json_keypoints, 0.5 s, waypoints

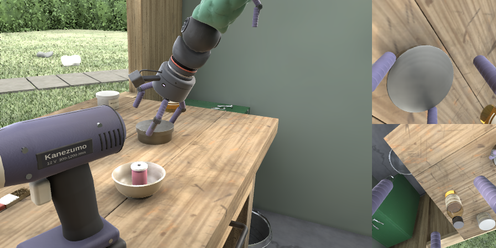R 640 -191 1059, 0 0 -100, 0 100 0, 102. L 766 7 844, 50 -4 -86, 86 -8 50, 99. Camera 396 662 1098, 37 -87 -33, -92 -40 3
{"right": {"points": [639.8, -191.4, 1178.9, 639.6, -252.4, 1058.8, 639.6, -130.4, 1058.9]}, "left": {"points": [706.2, 11.8, 947.4, 817.5, 1.7, 873.8, 715.5, 11.6, 813.8]}}

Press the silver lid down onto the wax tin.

{"right": {"points": [640.0, -191.5, 1178.7, 639.8, -252.5, 1058.8, 639.8, -130.5, 1058.7]}, "left": {"points": [701.5, 12.3, 969.7, 814.3, 2.0, 897.0, 709.5, 12.1, 835.3]}}
